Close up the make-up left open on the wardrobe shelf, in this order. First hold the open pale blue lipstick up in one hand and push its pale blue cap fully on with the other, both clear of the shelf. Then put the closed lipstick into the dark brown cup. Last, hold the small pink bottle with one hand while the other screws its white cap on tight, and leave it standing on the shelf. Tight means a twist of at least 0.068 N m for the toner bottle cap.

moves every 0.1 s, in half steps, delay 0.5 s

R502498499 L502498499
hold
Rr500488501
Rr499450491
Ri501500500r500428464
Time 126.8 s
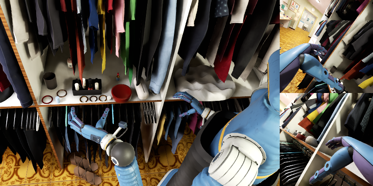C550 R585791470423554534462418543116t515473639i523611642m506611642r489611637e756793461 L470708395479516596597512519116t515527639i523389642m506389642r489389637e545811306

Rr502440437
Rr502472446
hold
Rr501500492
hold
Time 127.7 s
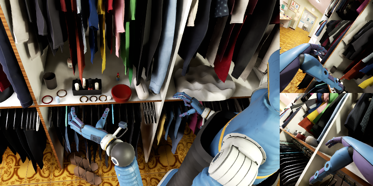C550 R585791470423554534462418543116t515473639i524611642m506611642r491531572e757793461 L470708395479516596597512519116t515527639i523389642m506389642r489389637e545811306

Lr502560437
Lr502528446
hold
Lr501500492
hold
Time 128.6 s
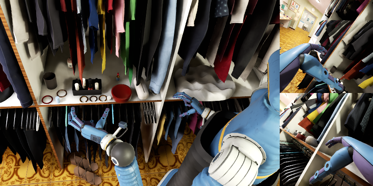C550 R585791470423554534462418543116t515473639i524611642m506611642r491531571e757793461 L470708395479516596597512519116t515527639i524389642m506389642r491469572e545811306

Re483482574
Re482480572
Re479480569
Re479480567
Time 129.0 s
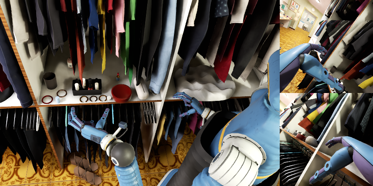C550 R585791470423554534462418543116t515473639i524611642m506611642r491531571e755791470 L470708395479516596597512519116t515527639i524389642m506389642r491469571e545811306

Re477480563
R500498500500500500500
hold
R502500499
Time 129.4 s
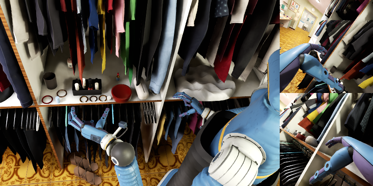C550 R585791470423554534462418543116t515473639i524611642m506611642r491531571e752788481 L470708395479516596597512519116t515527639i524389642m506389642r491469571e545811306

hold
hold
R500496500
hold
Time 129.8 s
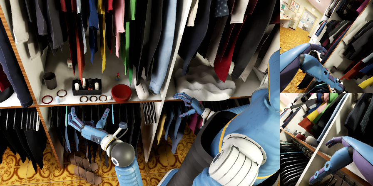C550 R585791470423554533462418543116t515473639i524611642m506611642r491531571e750786488 L470708395479516596597512519116t515527639i524389642m506389642r491469571e545811306

hold
hold
hold
R502498499
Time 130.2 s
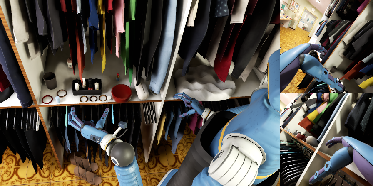C550 R586791470423554533462419544116t515473639i524611642m506611642r491531571e750786488 L470708395479516596597512519116t515527639i524389642m506389642r491469571e545811306

hold
hold
hold
hold
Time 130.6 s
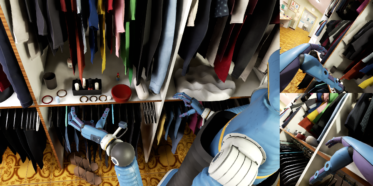C550 R585791470423554534462418544116t515473639i524611642m506611642r491531571e750786487 L470708395479516596597512519116t515527639i524389642m506389642r491469571e545811306

hold
hold
hold
hold
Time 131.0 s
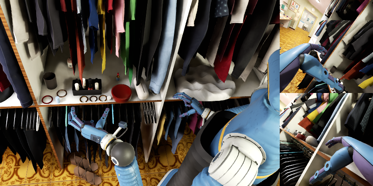C550 R585791470423554534462418544116t515473639i524611642m506611642r491531571e750786487 L470708395479516596597512519116t515527639i524389642m506389642r491469571e545811306

hold
hold
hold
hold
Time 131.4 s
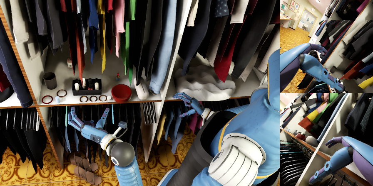C550 R585791470423554534462418544116t515473639i524611642m506611642r491531571e750786487 L470708395479516596597512519116t515527639i524389642m506389642r491469571e545811306

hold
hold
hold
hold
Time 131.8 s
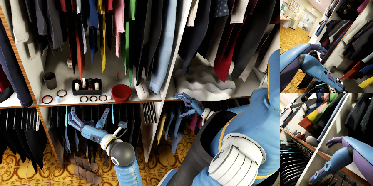C550 R585791470423554534462419544116t515473639i524611642m506611642r491531571e750786487 L470708395479516596597512519116t515527639i524389642m506389642r491469571e545811306

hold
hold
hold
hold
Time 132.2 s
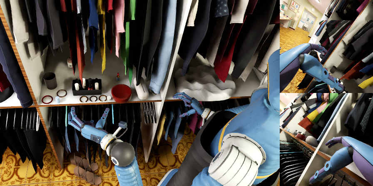C550 R585791470423554534462419544116t515473639i524611642m506611642r491531571e750786487 L470708395479516596597512519116t515527639i524389642m506389642r491469571e545811306

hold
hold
Re508506477
Re516514449
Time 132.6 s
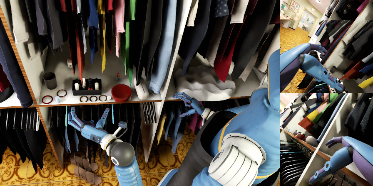C550 R585791470423554534462418544116t515473639i524611642m506611642r491531571e750786487 L470708395479516596597512519116t515527639i524389642m506389642r491469571e545811306

Re521520431
Re520520427
Re514514442
hold
hold
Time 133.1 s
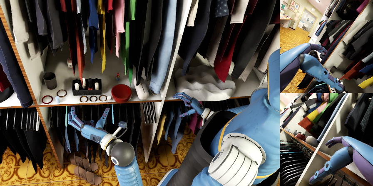C550 R585791470423554533462419544116t515473639i524611642m506611642r491531571e752788483 L470708395479516596597512519116t515527639i524389642m506389642r491469571e545811306

hold
hold
hold
hold
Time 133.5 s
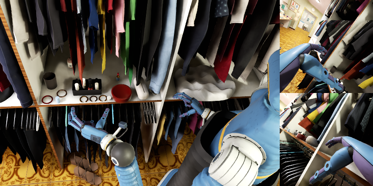C550 R585791470423554533462419544116t515473639i524611642m506611642r491531571e754790472 L470708395479516596597512519116t515527639i524389642m506389642r491469571e545811306

hold
hold
hold
hold
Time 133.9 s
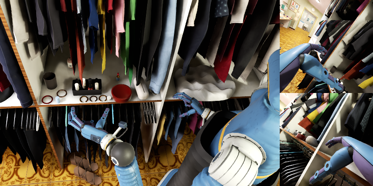C550 R585791470423554534462418544116t515473639i524611642m506611642r491531571e755790472 L470708395479516596597512519116t515527639i524389642m506389642r491469571e545811306

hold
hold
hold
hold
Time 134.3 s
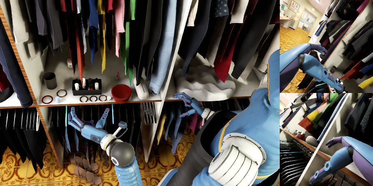C550 R585791470423554534462418544116t515473639i524611642m506611642r491531571e755790472 L470708395479516596597512519116t515527639i524389642m506389642r491469571e545811306

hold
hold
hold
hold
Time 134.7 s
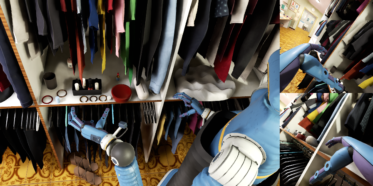C550 R585791470423554534462418544116t515473639i524611642m506611642r491531571e755790472 L470708395479516596597512519116t515527639i524389642m506389642r491469571e545811306

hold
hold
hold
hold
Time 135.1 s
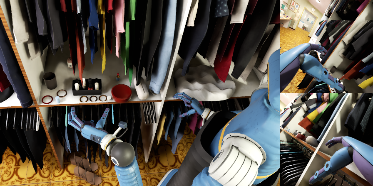C550 R585791470423554534462418544116t515473639i524611642m506611642r491531571e755790472 L470708395479516596597512519116t515527639i524389642m506389642r491469571e545811306

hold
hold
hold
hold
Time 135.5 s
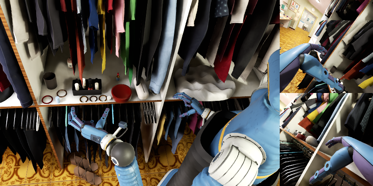C550 R585791470423554534462418544116t515473639i524611642m506611642r491531571e755790472 L470708395479516596597512519116t515527639i524389642m506389642r491469571e545811306

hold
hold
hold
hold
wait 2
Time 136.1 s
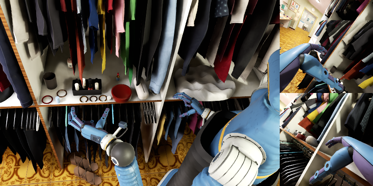C550 R585791470423554534462418544116t515473639i524611642m506611642r491531571e755790472 L470708395479516596597512519116t515527639i524389642m506389642r491469571e545811306

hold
R488502493t500501500m500499500
R474506485t500504502i500496500m500496500
R457506469505498503500t500507503i500493500m500492500
R446498454511496507500t500509502i500490500m500490500
R441482436518492511500t500510501i500490500m500490500
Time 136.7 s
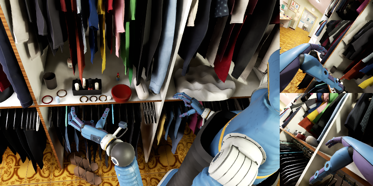C550 R585791470423554534462418544116t515473639i524611642m506611642r491531571e755790472 L470708395479516596597512519116t515527639i524389642m506389642r491469571e545811306

R442468426521488514500t500508502i500489500m500490500
R442454434512486519500t500509500i500490500m500490500
R441446449499482523500t500510500i500489500m500489500
R437440471481478527500t500510500i500490500m500489500
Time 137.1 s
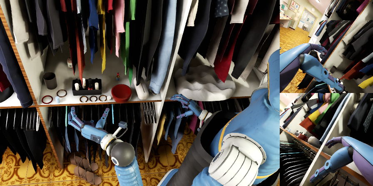C550 R580792467422553534462418542115t515477640i524607642m506607642r491531571e749796468 L470708395479516596597512519116t515527639i524389642m506389642r491469571e545811306

R433438491465474529500t500507501i500489500m500489500
R428438505455472530500t500506498i500489500m500489500
R428438509452472529500t500506499i500489500m500489500
R434442510454474529500t500505500i500490500m500490500
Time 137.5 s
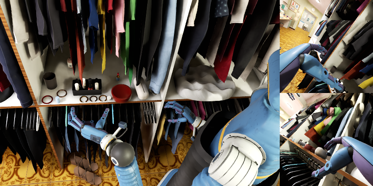C550 R567786452415541534469410530089t515489643i524593642m506593642r491531571e737807461 L470709395479516596597512519116t515527639i524389642m506389642r491469571e545811306

R444450507459476525500t500507501m500490500
R459464504470482518500t500509501i500495500m500495500
R476476503483490512500t500510501i500495500m500496500
R492488500492496507500t500511501
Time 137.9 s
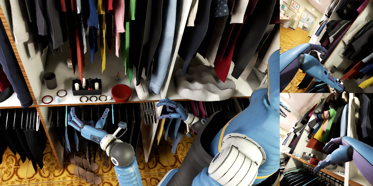C550 R550772447404525507481415549063t515499643i524577642m506577642r491531571e716815464 L470709395479516596597512519116t515527639i524389642m506389642r491469571e545811306

Rt500504500i499497499m500497499r500500499
Rt500517501i499491497m500491497r500501497
Rt500501500i500501500m500501500r500500499
Rt500504500i500500501m500501500
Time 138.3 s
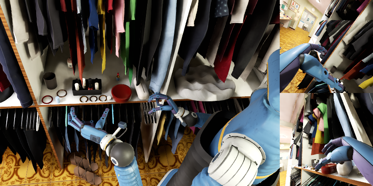C550 R539763447401511489484427566046t515506644i524568642m506566642r491531571e706818464 L470709395479516596597512519116t515527639i524389642m506389642r491469571e545811306

Rt500495500i501505502m500505502r500499502
R502496501t500498500r500500501
R504494501i500502500
hold
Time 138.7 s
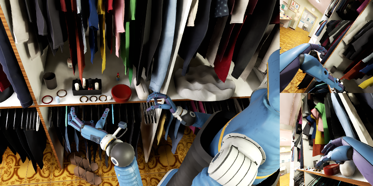C550 R538761447401508486485429569029t515517645i523562641m506562641r491532570e704819463 L470709395479516596597512519116t515527639i524389642m506389642r491469571e545811306

hold
hold
R499488502497496503500 Lt500497501i500504500m500503500
R490476503492492507500 Lt500494502i500507500m500507500
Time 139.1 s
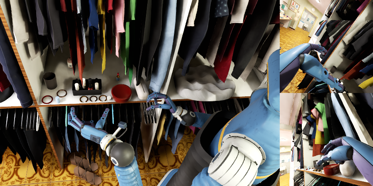C550 R538761447401508486485429569031t515518645i524565642m506565642r491531570e704819463 L470709395479516596597512519116t515527639i524389642m506389642r491469571e545811306

R476458505483488513500 Lt500491502i500509500m500510500
R464440507477482520500 Lt500489502i500510500m500511500
R454422508470476526500e420516491 Lt500490503i500510500m500511500
R447410510465472529500e404518479 Lt500490502i500511500m500510500
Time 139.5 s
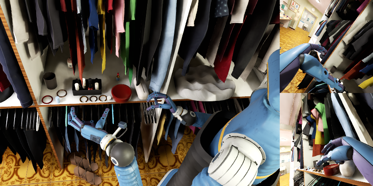C550 R538761447401508486485429569032t515518645i524565642m506565642r491531570e704819463 L470709395479516596597512519116t515527639i524389642m506389642r491469571e545811306

R442404509461470531500 Lt500489500i500511500m500510500
R442404507461470531500e385508493 Lt500489499i500511500m500510500
R439416504461472531500e388494524 Li500510500m500511500
R434434503461474529500e391484541 L502496501t500498500i500510500m500511500
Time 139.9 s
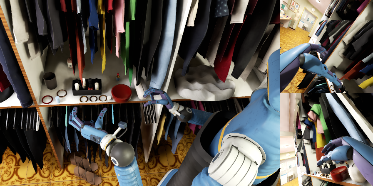C550 R532751448403494475484437576032t515518645i524565642m506565642r491531570e696820464 L470709395479516596597512519100t515517641i524401642m506402642r491469571e545811306

R430462498458480525500e399482533 L494498506500506500500t500497498i500510500m500511500
R425494494456486520500e407482524 L480502510498514501500t500495498i500511500m500511500
R418528485454490514500e413478522 L457506517497526503500t500495500i500505500m500505500
R413552482451494511500e418482498 L441510526497536505500t500493501i500505500m500504500
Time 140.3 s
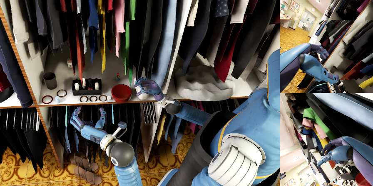C550 R519730448415465461478456587032t515518645i524565642m506565642r491531570e674823461 L470709395479516596597512519072t515502643i524416642m506415642r491469571e545811306

R411566481450496509500e422494449 L437520540494542508500t500491501
R411568481450498507500e424502414 L445530552490542514500t500489501
R414568480450496509500e422492436 L471542563484534524500t500496500i499503499m500503499r500500499
R418568479452494513500e414472486 L501552571482524531500t500483502i499509498m500509497r500499497
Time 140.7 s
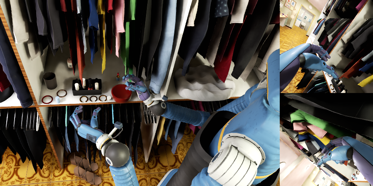C550 R504724447428440465471481594032t515518645i524565642m506565642r491531570e653819468 L467709397486517598599513512055t515500643i524429642m506429642r491469571e543810304

R427572480454490520500e409456524 L530562579478516538500t500498500i500499500m501500500r500500499
R435574480456488528500e403448532 L548568582477510542500r500500501
R445578477459486536500e399442526 L555572579479508546500m500495502
R450578471458484542500e395438513 L557570579479508546500
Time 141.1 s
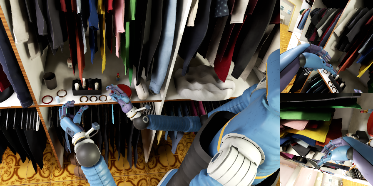C550 R482739443434426490467517593032t515518645i524565642m506565642r491531570e632817457 L455717407515525596595522479040t515488644i524433642m506432642r491469571e529798292

R451578471460484546500e391432493 L554568582480510544500
R452576473461484545500e393432472 L551562585483516541500
R459564477464484540500e404436460 L547552592486528538500
R467552481470486532500e421446455 L541544600489538533500e431454515
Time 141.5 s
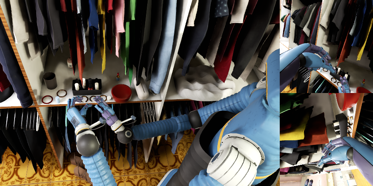C550 R470753440447416509457536582032t515518645i524565642m506565642r491531570e618809461 L461731422514542589585541467037t515484644i524433642m507433642r491468570e529798292

R478534488478492523500e444460459 L535534608492550528500e409436530
R488520493486494515500e465474467 L530526614492558523500e403436559
Re483488480 L527520615492560523500e418450594
R502498499 L527518617493558525500e440470627
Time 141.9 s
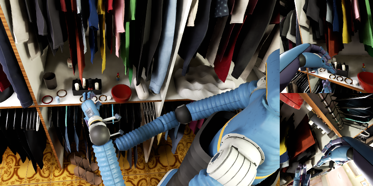C550 R461770435473408530435540565032t515518645i524565642m506565642r491531570e596796460 L470746439507558581565559452038t515485644i524432642m506432642r491468571e529799295

R504496501498500501500 L532522618492554528500
L533526615491550532500
L532528612490544536500
L530528606490536536500
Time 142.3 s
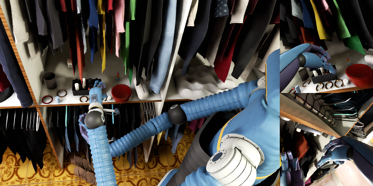C550 R457778433485410541426538555032t515518645i524565642m506565642r491531570e584787453 L477755462522566571530565430038t515485644i524432642m506432642r491468571e512788302

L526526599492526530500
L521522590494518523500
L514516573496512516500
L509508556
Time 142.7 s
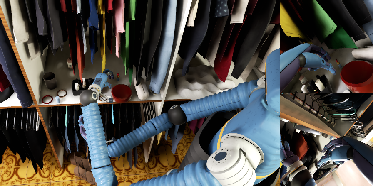C550 R457778433486411542426538555032t515518645i524565642m506565642r491531570e584787452 L483762485532577556488562422038t515485644i524432642m506432642r491468571e501782330

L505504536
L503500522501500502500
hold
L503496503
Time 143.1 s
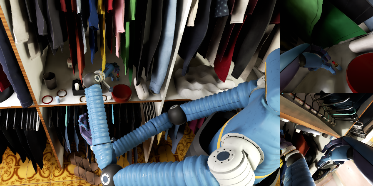C550 R457778433486411542426538555032t515518645i524565642m506565642r491531570e584787452 L487769505525585546462552424038t515485644i524432642m506432642r491468571e498776354

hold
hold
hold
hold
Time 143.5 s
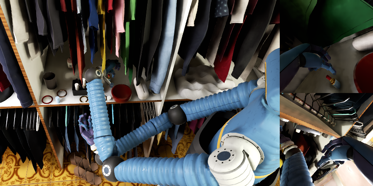C550 R457778433485411542426538555032t515518645i524565642m506565642r491531570e584787452 L487770513524586545460551424038t515485644i524432642m506432642r491468571e499774363

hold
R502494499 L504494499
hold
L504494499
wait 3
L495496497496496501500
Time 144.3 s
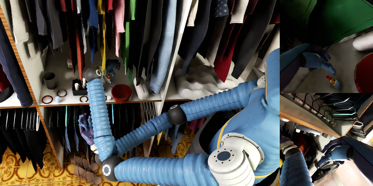C550 R457778433485411542426538555032t515518645i524565642m506565642r491531570e584787452 L487770513524586545460551424038t515485644i524432642m506432642r491468571e499774363

L486496494494492502500
L473494487491486505500
L468496483489482505500
L470496484489484505500
L478496488493490504500
L490494495497494503500
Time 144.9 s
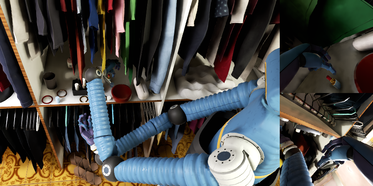C550 R457778433485411542426538555032t515518645i524565642m506565642r491531570e583787452 L487770512523586545461550423038t515485644i524432642m506432642r491468571e498774362

hold
hold
hold
hold
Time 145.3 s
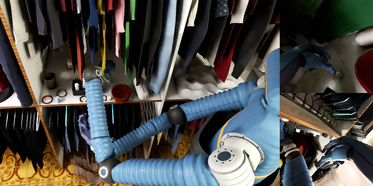C550 R457778433485411542426538555032t515518645i524565642m506565642r491531570e583787452 L480770509516590540468544416038t515485644i524432642m506432642r491468571e495771359

L504504501496500501500t499500500i500501500
L505512503492500502500t500499500m500501500
L506522505490500503500t500497500m500502499e496492507
L506530505491500505500t500491501i500503500m500504499r500500497e498494507
L505536503491500505500t500499500i500501500m500501500r500501500
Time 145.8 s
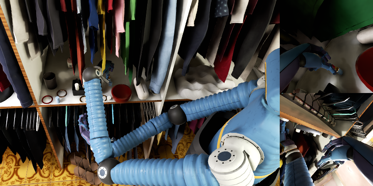C550 R457778433485411542426538555032t515518645i524565642m506565642r491531570e584787452 L478770508514591540470542414038t515485644i524432642m506432642r491468571e494770358

L504536501492500502500t500502500r500500501
L502528501
L502518501496500501500m500499500
hold
